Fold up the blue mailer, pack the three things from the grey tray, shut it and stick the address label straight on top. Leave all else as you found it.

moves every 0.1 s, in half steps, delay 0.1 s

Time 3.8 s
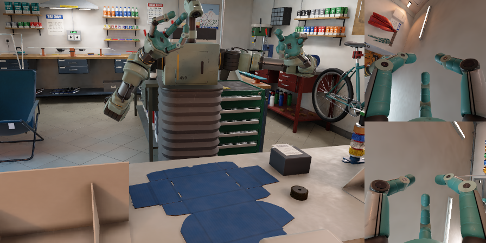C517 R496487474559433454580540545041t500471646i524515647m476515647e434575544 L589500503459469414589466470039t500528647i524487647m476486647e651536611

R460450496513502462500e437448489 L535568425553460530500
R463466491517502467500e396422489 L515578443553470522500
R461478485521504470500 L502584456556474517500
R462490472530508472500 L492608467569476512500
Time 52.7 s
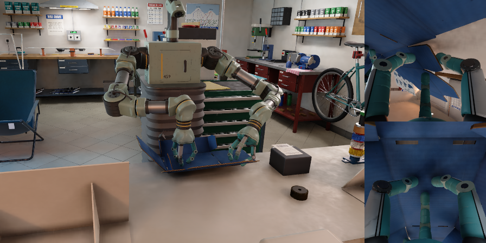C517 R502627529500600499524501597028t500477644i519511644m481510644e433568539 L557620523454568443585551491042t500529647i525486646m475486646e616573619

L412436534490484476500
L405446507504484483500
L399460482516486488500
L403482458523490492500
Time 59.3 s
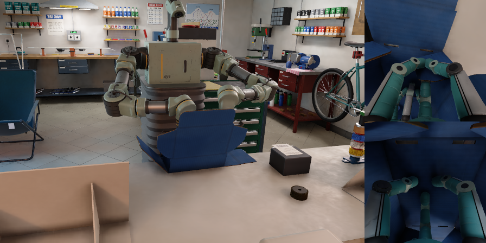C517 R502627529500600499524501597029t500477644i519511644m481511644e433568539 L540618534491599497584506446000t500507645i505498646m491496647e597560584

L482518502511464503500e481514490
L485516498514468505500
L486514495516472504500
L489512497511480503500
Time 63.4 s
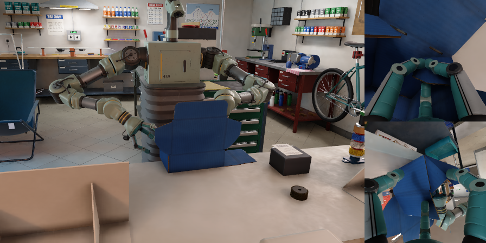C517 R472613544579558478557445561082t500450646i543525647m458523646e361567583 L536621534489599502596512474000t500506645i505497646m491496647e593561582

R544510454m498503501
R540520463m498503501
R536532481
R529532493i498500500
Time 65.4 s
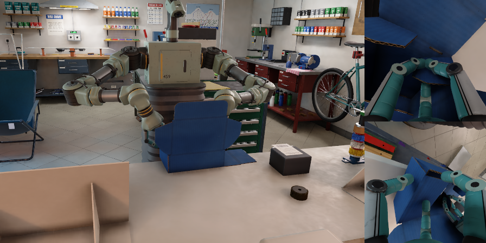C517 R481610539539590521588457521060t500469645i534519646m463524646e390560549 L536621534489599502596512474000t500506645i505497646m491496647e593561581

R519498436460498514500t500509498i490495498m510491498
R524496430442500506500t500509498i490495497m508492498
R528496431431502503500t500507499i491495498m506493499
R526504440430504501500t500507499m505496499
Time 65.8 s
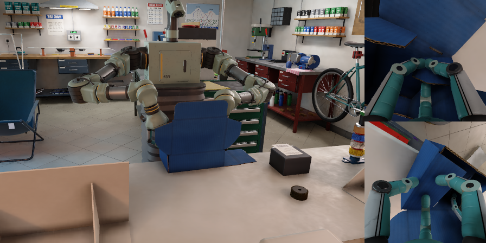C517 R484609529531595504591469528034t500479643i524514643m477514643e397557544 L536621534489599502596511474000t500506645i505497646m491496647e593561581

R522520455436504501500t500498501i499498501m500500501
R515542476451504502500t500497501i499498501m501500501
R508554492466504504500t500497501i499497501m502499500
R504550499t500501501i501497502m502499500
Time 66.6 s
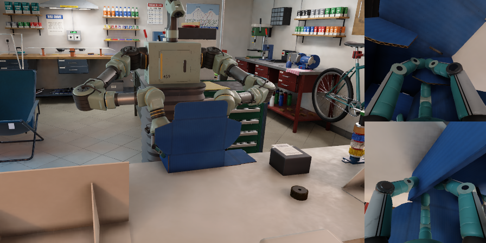C517 R488615521529590468592483535030t500479646i516516643m478513645e401564545 L536621534489599502596512474000t500506645i505497646m491496647e593561581

Ri508499502m496502501
R501508506500502502500t500501500i506500502m497502501
R503514505499512504500t500496500i507500501m496502500
R508522506498522509500t500489500i508501501m496503500
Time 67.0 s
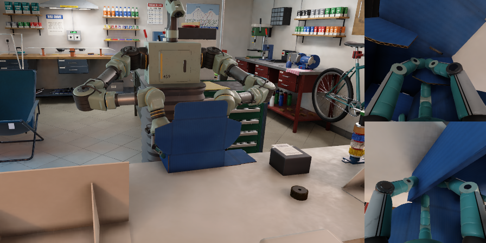C517 R488616521528590468592483534038t500478646i522518645m474515646e401564545 L536621534489599502596512474000t500506645i505497646m491496647e593561581

R510528506499530511500t500487500i508501501m496502500
R512528505499532511500i507500501m497502501
R511526503497534511500i506499501
R509522504496530509500i505497501
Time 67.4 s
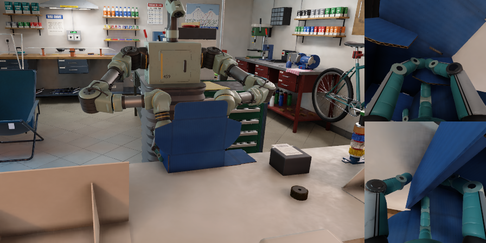C517 R489620521519591464597488520055t500465647i529521646m469518646e407566543 L536621534489599502596512474000t500506645i505497646m491496647e593561581

R507516502i505496501
Ri504495501
hold
R498502500500502502500
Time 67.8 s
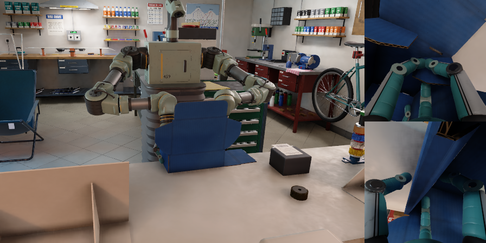C517 R490622522512591460599491510057t500464647i533518647m470518647e413568542 L536621534489599502596512473000t500506645i505497646m491496647e593561581

Ri501498500
Rm498499500
Ri500498500
Rt500505500i495497500m504497500
R496500499500498502500i494498500
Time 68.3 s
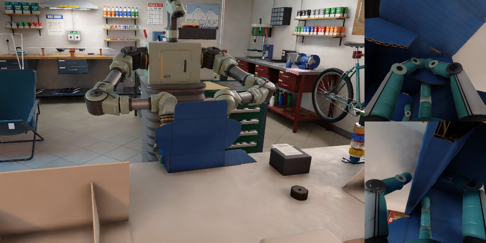C517 R490622522511591460599492509056t500464647i533518647m470518647e413568542 L536621534489599502596512473000t500506645i505497646m491496647e593561581

R495500497499496502500t500505500i494498499m504497500
R493502496499494504500t500505500i494497499m505496500
R491502496497494505500t500499500i494497499
R490502494i499499500m505496500
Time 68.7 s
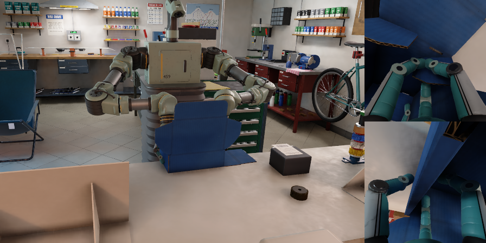C517 R490623521511591460599493511048t500469647i528516647m473517647e413568542 L536621534489599502596512473000t500506645i505497646m491496647e593561581

R490500494497496505500t500498500m506496499
R490500494499496504500m506495499
R490502494497494505500m506495499
R488502495m505494499
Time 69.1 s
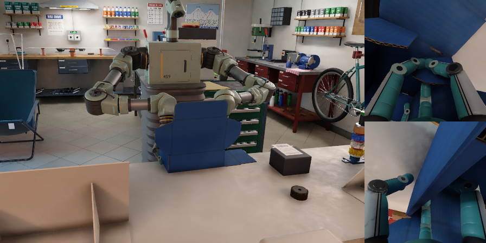C517 R489623520510591459599495513045t500468647i527516647m476516647e413568542 L536621534489599502596512473000t500506645i505497646m491496647e593561581

R488504495497496505500m505494499
R486504495499496506500m505493499
R488506495499496504500m505493499
R488504495502494500500m506492499
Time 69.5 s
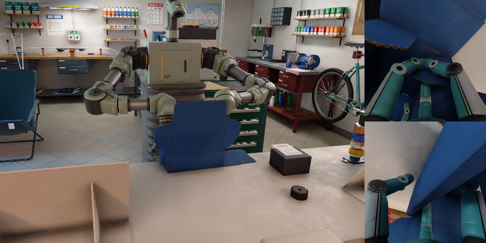C517 R488623520510591459599497516045t500468647i527518647m479517648e412567542 L536621534489599502596512473000t500506645i505498646m491496647e593561581

R489504497502494493500
R489504497503494489500t500508498i490492497m510489495
R489504499503494487500t500517494i479486490m520483487
R489502497503494487500t500523490i470481483m529478479
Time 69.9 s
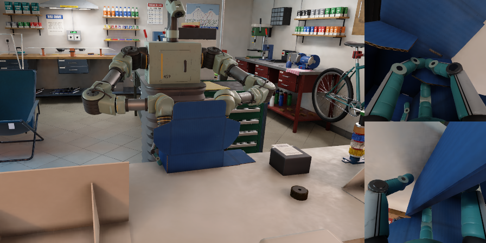C517 R487623519513591460598495520042t500470646i527518647m481516648e409568543 L536621534488599503596512473000t500506645i505498646m491496647e593561581

R493498498505494486500i477485486m523482482
R493498498505494486500t500521491i487485492m517481487
R494498499503494489500t500522490i494486496m511482490
R496498501502496491500i488488492
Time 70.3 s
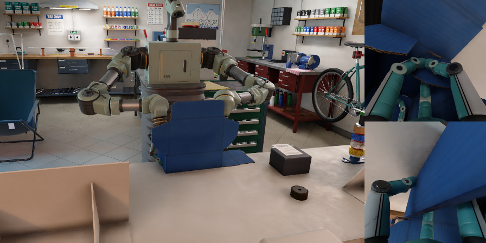C517 R486624519521590462597487522015t500477644i508510640m496510641e404568545 L535621534488599503596512473000t500506645i506498646m491495647e593561581

Rt500518492i488488491m515484487
hold
hold
hold
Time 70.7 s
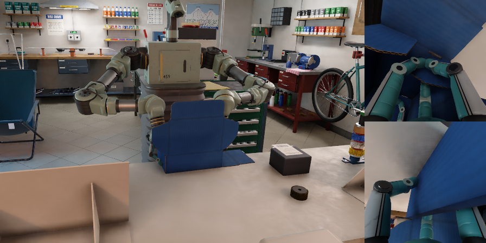C517 R486624518525590464596484524012t500479644i507508640m496508642e402569547 L535621534488599503596512473000t500506645i506498646m491495647e593561581

R503500503498504509500
R505500503496508516500
R507500504494510524500m516487487
R507500504492512525500m515486487
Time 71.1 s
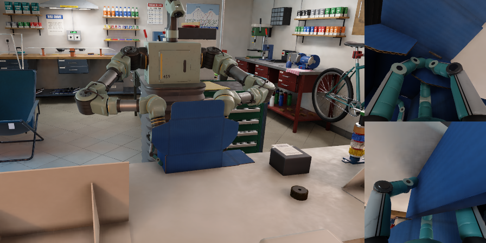C517 R486624519521590463596487523011t500479644i507507640m496507641e403568546 L535621534488599503596512473000t500506645i506498646m491495647e593561581

R505500503496508516500
R502500501499502504500i489491492
R500500500503496495500
R498500500503494489500
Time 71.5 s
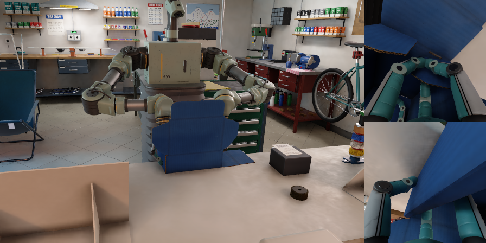C517 R486624519511591459598496519011t500477645i507507640m496507641e410568543 L535621534488599503596512473000t500506645i506498646m491495647e593561581

R498500500503494487500
R498500500503494487500t500521490i487490492m517486487
R498500500505494486500
R498500500505492486500i487490491
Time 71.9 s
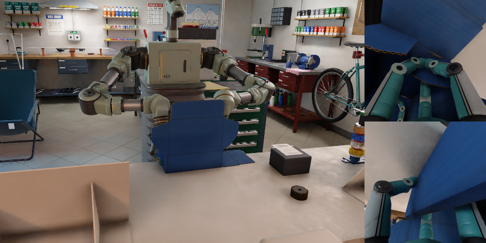C517 R486624519518590461597490521010t500478645i507506640m496506641e406568545 L535621534489599503596512473000t500506645i506498646m491495647e593561581

R498500500503494489500m517486486
hold
hold
R502500501
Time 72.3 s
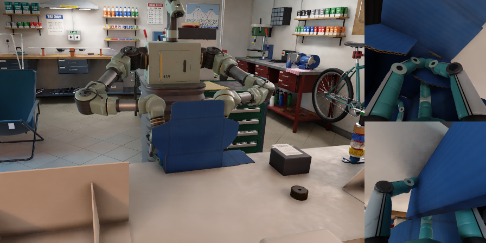C517 R486624519524590464596484524009t500480644i507506640m497506642e402569546 L535621534489599503596512473000t500506645i506498646m491495647e593561581

hold
hold
R505500503498504507500
R507500502496508516500
R509500504494512524500
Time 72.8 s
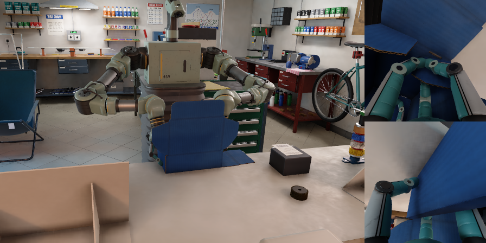C517 R486624519524590463596484524009t500480644i507506640m497506642e402569546 L535621534489599503596512473000t500506645i506498646m491495647e593561581

R509500504492512525500
R507500502496508516500
R505500503499502504500
R500500502502496493500
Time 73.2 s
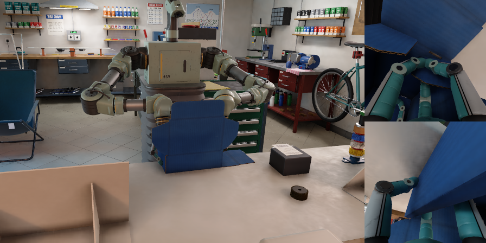C517 R486624519512591459598496519008t500479645i507505640m497506642e409568543 L535621534488599503596512473000t500506645i506498646m491495647e593561581

R500500502503494489500
R498500500503492487500
R498500500503492487500
R498500500504492484500
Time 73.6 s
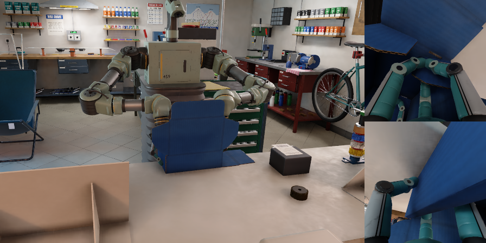C517 R486624519516591461598492521008t500479645i507505640m497505642e407568544 L535621534488599503596512473000t500506645i506498646m491495647e593561581

R500500500504494484500
hold
hold
hold
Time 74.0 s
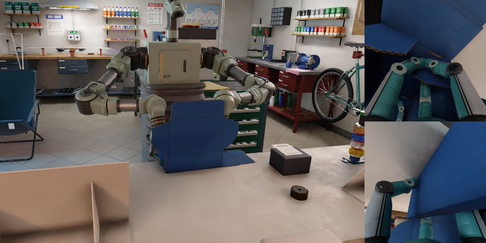C517 R486624518523590463596485523007t500481644i507505640m497505642e402569546 L535621534489599503596512473000t500506645i506498646m491495647e593561581

hold
hold
R504500501493502504500t500513494i492495495m512490491
R506500501486506510500t500510496i495497498m508492494
R508502500479508515500t500508497i498498499m505494496
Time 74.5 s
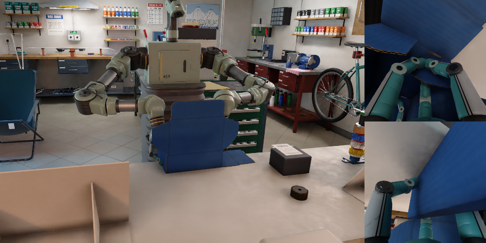C517 R486624518524590463596484524007t500481644i508505640m497505642e402569547 L535621534488599503596512473000t500506645i506498646m491495647e593561581

R510504498475510514500t500506498i500499500m503495497
R509506496473508507500t500505498i501500500m502496498
R507508496471506501500t500505498i501501501m501497499
R505508497479502497500t500504499i501501501m500497500
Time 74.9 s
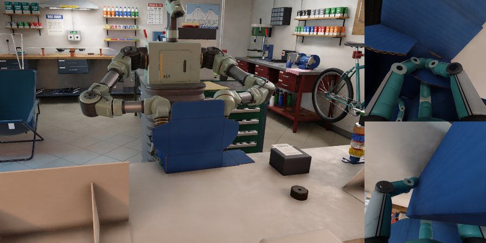C517 R486624518516586452598494521009t500480645i510505641m497505642e407571546 L535621534488599503596512473000t500506645i506498646m491495647e593561581

R504504499i501501501m499498500
R504502499493500498500t500503499i501501501
hold
Rt500505499i499500500m500497500
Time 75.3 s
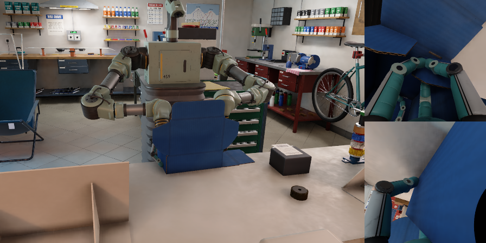C517 R486625517516581444598495520011t500479645i511506643m497505642e407574547 L535621534488599503596512473000t500506645i506498646m491495647e593561581

hold
R502502501i499500500
R504504499493500498500
R504508499489500497500
R504508499488500495500
hold
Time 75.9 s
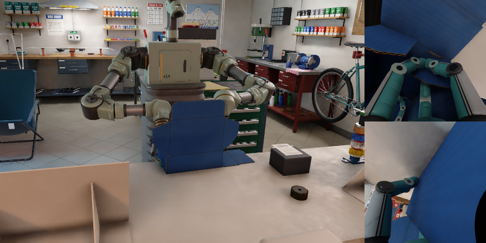C517 R486625517516580442598495520011t500479646i512506643m497505642e407574547 L535621534488599502596512473000t500506645i506498646m491495647e593561581

hold
hold
hold
R500498500500500500500
hold
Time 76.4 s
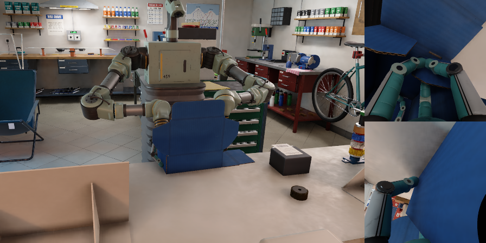C517 R486624517517580442598494521011t500479646i512506643m497505642e407574548 L535622534488599502596512473000t500506645i506498646m491495647e593561581

hold
hold
R500498502500500500500
hold
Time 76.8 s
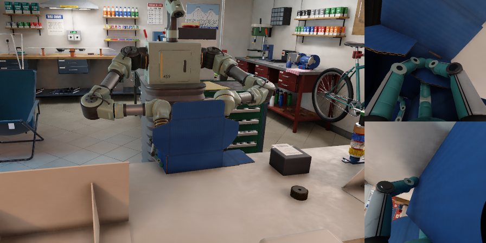C517 R486624517517581443598494521011t500479646i512506643m497505642e407574547 L535622534488599502596512473000t500506645i506498646m491495647e593561581

hold
Lt500486491i480509485
R500498502500500500500 Lt500487491
Li481508485
Lt500488491
Li481507486
hold
R500500502498500499500m499497500
R502506501491500496500t500502499i503502501m493500502 Li481508487
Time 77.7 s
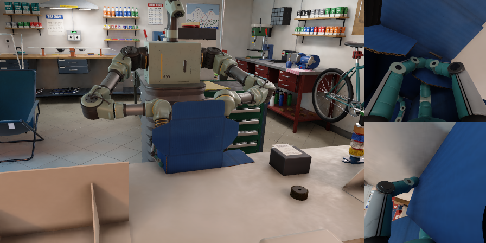C517 R486624517516581444598495521011t500479646i512507643m497505642e407574547 L535622534488599503596512473000t500507644i506499645m492496646e593561581

R502508501488502495500t500498501i508505503m485505504 Lt500487493
R502508501489502497500t500496501i509505503m482506504 Lt500486493i480508487
Rm485506503 Lm522512485
Rm493504501 Li480509486
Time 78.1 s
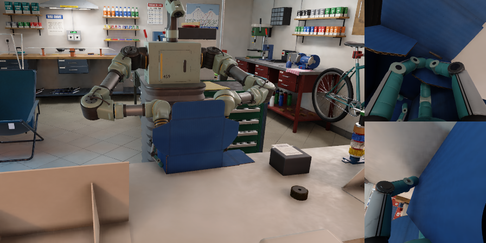C517 R486624517517579442598494520024t500477647i518510646m485509646e406575548 L535622534488599503596512473000t500507644i506499645m492496646e593561581

R503510503
Lt500485492
Li479510486
hold
Ri501501501m500499500
hold
Ri502501501
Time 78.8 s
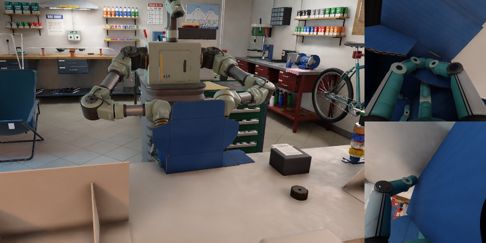C517 R487624517517579442598494521032t500475647i520511646m478512647e407575548 L535622534488599503596512473000t500507645i506499645m492496646e593561581

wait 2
R500512502491502496500i502502501
R502516501486502495500
Ri503502501
hold
Ri502501500
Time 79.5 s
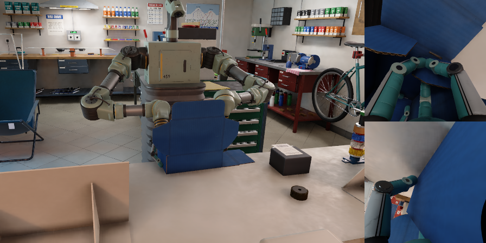C517 R487624517518578440598493521034t500475647i521513647m478512647e406575548 L535622534489599503596512473000t500507645i506499645m492496646e593561581

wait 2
R499516502496502501500t500506500i496497500m505498500
R497512503503502503500
R496508501510504506500t500506500i496497500m505498500
R496502501514504507500t500500499i496497500m505497500
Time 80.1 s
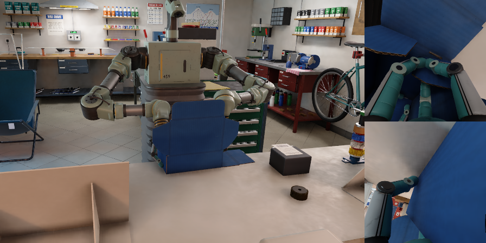C517 R487625517517580443598494521027t500478647i519511647m481511647e407575548 L535622534489599503596512473000t500507645i506499645m492496646e593561581

R496496501516502508500i496497500m505497500
R496492501518502508500m505497499
R496488501521502509500t500499500i496497500m505497499
R494488501521502509500i496497500m505496499
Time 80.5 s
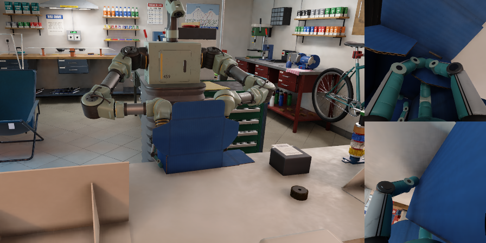C517 R486625517513586450598496520020t500479646i514508646m486509647e408572546 L535622534488599503596512473000t500507645i506499645m492496646e593561581

R494488501517498504500i500499500m505496499
R494492501512496497500m505495499
R494494499508494490500i501500499m506495499
R492496500505494486500m506494499
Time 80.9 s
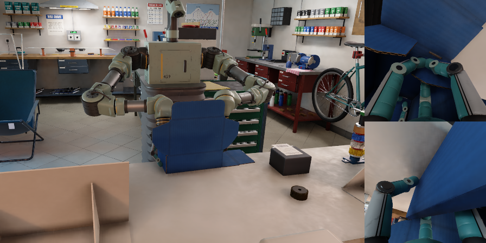C517 R486624517511590459598497520018t500478647i513508647m489509648e409569544 L535622534488599503596512473000t500507645i506499646m492495646e593561581

R492498500505494486500m506493498
R492498500505494486500t500505498i493496497m508492495
R494500499505494486500t500514494i483489490m518486486
R494500499503494487500t500521489i474485481m526482477
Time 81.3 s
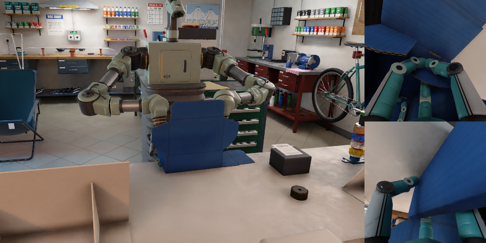C517 R485624517518591462597490523015t500479646i513508646m493508648e404569546 L535622534489599503596512473000t500507645i506499646m492495646e593561581

R494498499501496489500t500521489i477485482m525482477
Ri478487483
hold
hold
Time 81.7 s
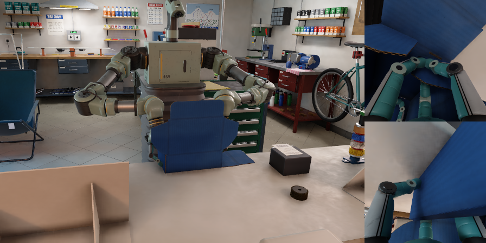C517 R485624517524590464596484525003t500485644i507504643m497504645e401570548 L535622534488599503596512473000t500507645i506499646m492495646e593561581

hold
R500498500493502506500t500515492i481489486m521485482
R502498500486506510500t500511495i485491490m517488487
R503500497479510514500t500508497i488493493m514489490
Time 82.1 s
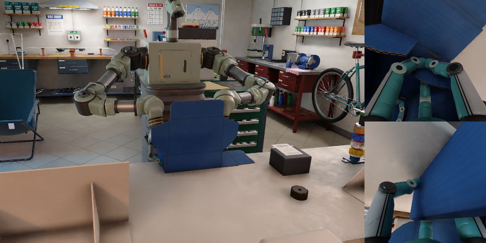C517 R485624517524590463596485525003t500484644i507504643m497505645e400570548 L535622534488599503596512473000t500507645i506499646m492495646e593561581

R503500497475510514500t500507497i490494494m511491491
R503502497473508507500t500506498i492495496m510492493
R503506497471506501500t500505498i493496497m509493494
R501504498479502497500t500504498i494497497m508493495
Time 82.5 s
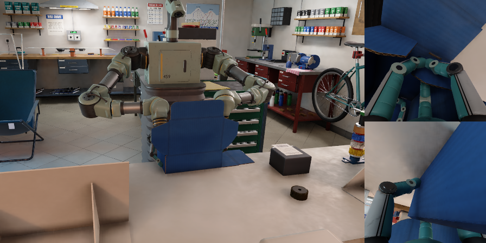C517 R485624516516585450597494521005t500483645i508504644m496504645e405572547 L535622534488599503596512473000t500507645i506499646m492495646e593561581

R502504500i494497497m507494495
Rt500504498i495498497m506494495
R500502500
Rt500503499m506494496
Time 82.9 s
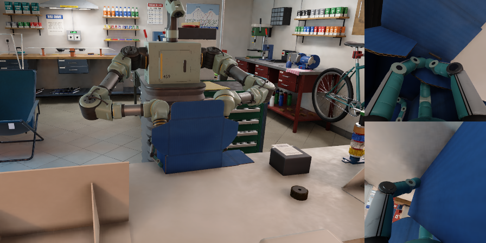C517 R485625516517581444598494521005t500483645i508504644m496504645e405575548 L535622534488599503596512473000t500507645i506499646m492495646e593561581

Ri495498498
R500502500500500498500i496498498m505495496
R500504500493500498500t500504499i495498498m506494496
R500506500489500497500
hold
R500506500
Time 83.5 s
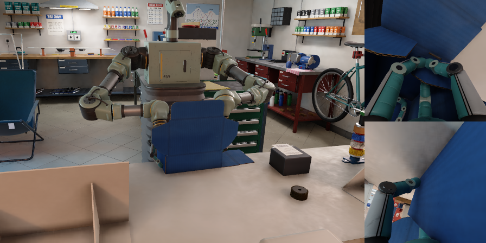C517 R485625515518579442597494522006t500483645i508504644m496504645e405576549 L535622534488599503596512473000t500507645i506499646m492495646e593561581

hold
hold
hold
R500498500500500500500
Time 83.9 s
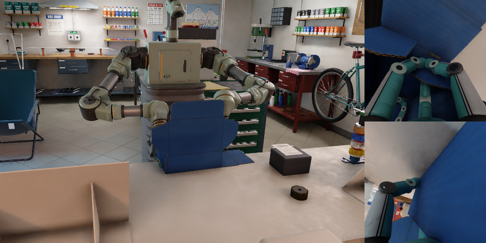C517 R485625515518579441597494522006t500483646i509504644m497504645e404576549 L535622534488599503596512473000t500507645i506499646m492495646e593561581

hold
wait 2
R500498502500500500500
hold
hold
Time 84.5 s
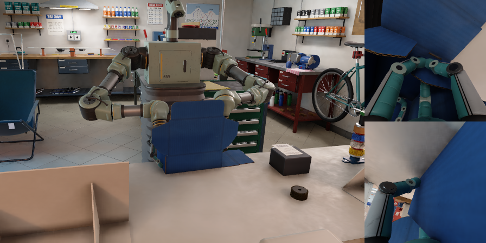C517 R485625515518579442597494522006t500483646i509504645m497505645e404576549 L535622534488599503596512473000t500507645i506499646m492495646e593561581

Lt500486491i480509485
Rm505494496
R500500502498500499500t500502499i498499499m502497498
R500504502495502497500t500499500i501500500m499500500
R500506502493502498500t500498500i503501500m497501500
Rt500497500i504502500m496501500
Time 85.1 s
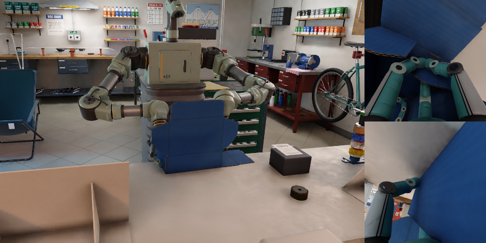C517 R485625515519579442597494522007t500482646i509504645m496505646e404576549 L535622534488599503596512473000t500507645i506499645m492495646e593561581

Rt500496500i504502500m496502500 Lt500485492i479510486
Rt500492500i509505501m487506500
Rt500495501i508505502m482507501
Rt500499501i506505502 Li479510485
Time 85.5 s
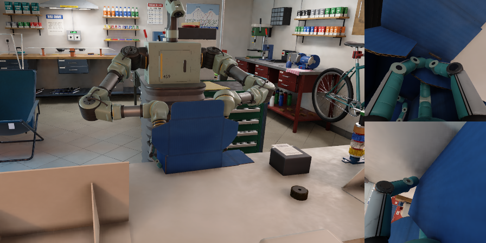C517 R485625515519579441597493522018t500477646i514507645m491508645e404576550 L535622534488599503596512473000t500506645i506499646m492495646e593561581

Ri503503501m493502501
Ri503502501m499500501
Ri503502501
Ri504502501m501499500
Ri504503501
